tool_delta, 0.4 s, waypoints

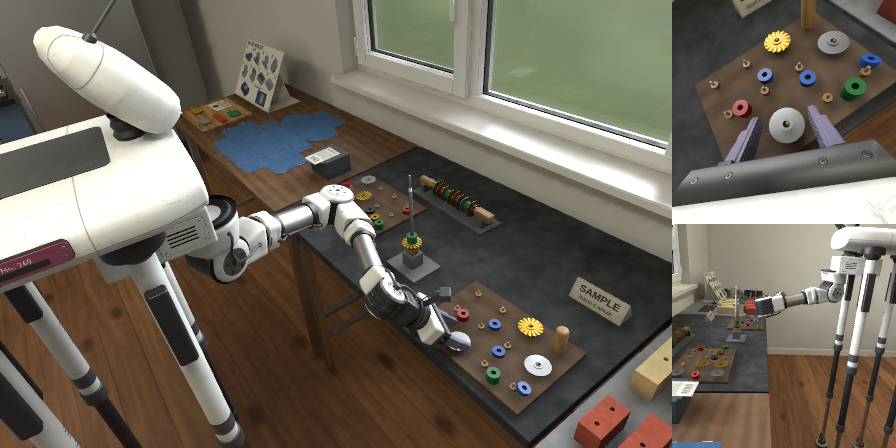R 166 851 715, 70 70 13, 19 0 -98, 64. Base. Camera 902, -7 58 81, 99 13 0

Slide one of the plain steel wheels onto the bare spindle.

R486500515 B500500500
